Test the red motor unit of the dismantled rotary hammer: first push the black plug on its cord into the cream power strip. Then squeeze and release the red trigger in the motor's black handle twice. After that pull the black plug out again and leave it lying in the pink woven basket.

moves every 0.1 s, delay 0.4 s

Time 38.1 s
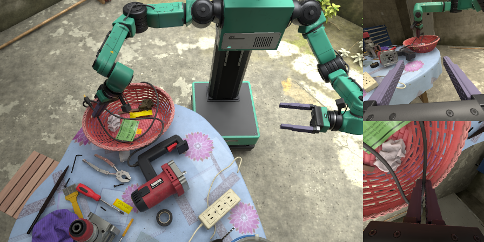C559 R422714385447584488438452438006e459666464 L586694372402507517518507598080e654705435

R545477484490496485500
R548478484491496485500
R549479483491496486500
R548479483490496486500
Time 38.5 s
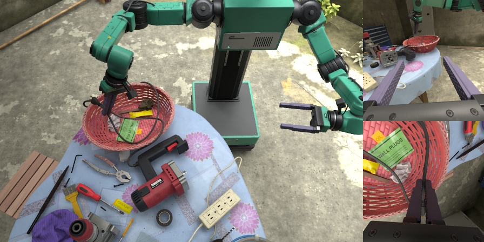C559 R438701379468590472431457441006e459664466 L586694372402507517518508598080e654705435

R549478483490496485500 L500499499500499500500
R550478483490496484500 L498497497501498500495
R551483483490496485500 L495496494501498499500
R551487482489496485500 L492495490502497498488
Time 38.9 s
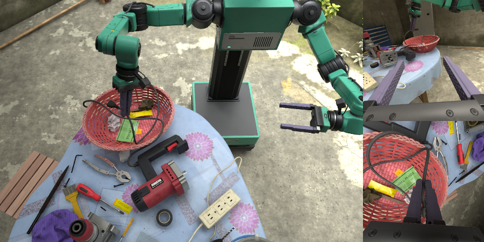C559 R456694372486591460427463443006e459665464 L586694372402507517518508598080e654705435

R552491482489496485500 L488493486503495498500
R553494482490495485500 L486491482504493498493
R553495482490495485500e500505494 L484491480504492498500
R552496483489496484500 L484491479504492497494
